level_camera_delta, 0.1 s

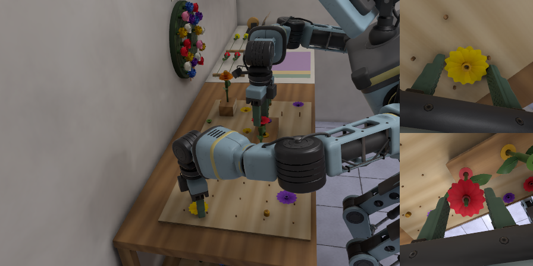R 132 559 959, 0 100 1, 49 -1 87, 50. L -80 723 765, 0 100 0, 27 0 -96, 60. Base. Camera 1545, -5 53 85, 99 10 0

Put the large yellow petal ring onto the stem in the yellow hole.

R500508500500500500499 L500500500500500500497 B500500500
